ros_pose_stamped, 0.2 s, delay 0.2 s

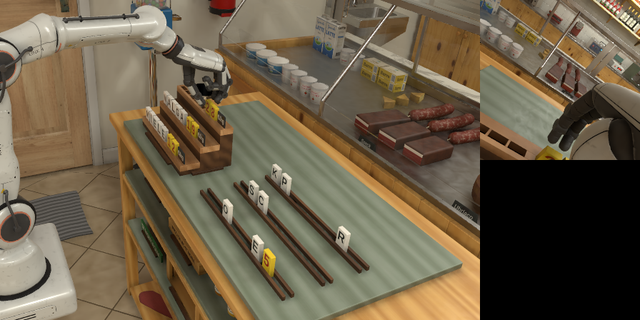R 653 199 191, 19 0 -98, 98 -5 19, 23, tips 21 44 177, 34 88 178, 9 89 178, -14 57 91, -30 56 84. Base. Camera 86 -1033 784, 42 75 -51, 89 -45 6
pose: {position: {x: 0.6526, y: 0.1992, z: 0.1913}, orientation: {x: 0.720, y: 0.687, z: 0.072, w: 0.067}}
gripper: {position: 0.0229}
thumb: {thumb_x: 0.0213, thumb_y: 0.0445, thumb_z: 0.1767}
index: {index_x: 0.0341, index_y: 0.0883, index_z: 0.1784}
middle: {middle_x: 0.0094, middle_y: 0.0889, middle_z: 0.1779}
ring: {ring_x: -0.0138, ring_y: 0.0572, ring_z: 0.0911}
little: {little_x: -0.0303, little_y: 0.0556, little_z: 0.0837}
base: {forward: 0.0000, left: 0.0000, turn_left: 0.000}

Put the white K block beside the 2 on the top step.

pose: {position: {x: 0.6733, y: 0.1488, z: 0.2283}, orientation: {x: 0.715, y: 0.691, z: 0.073, w: 0.075}}
gripper: {position: 0.0238}
thumb: {thumb_x: 0.0215, thumb_y: 0.0441, thumb_z: 0.1767}
index: {index_x: 0.0341, index_y: 0.0886, index_z: 0.1784}
middle: {middle_x: 0.0094, middle_y: 0.0893, middle_z: 0.1779}
ring: {ring_x: -0.0138, ring_y: 0.0573, ring_z: 0.0933}
little: {little_x: -0.0301, little_y: 0.0556, little_z: 0.0840}
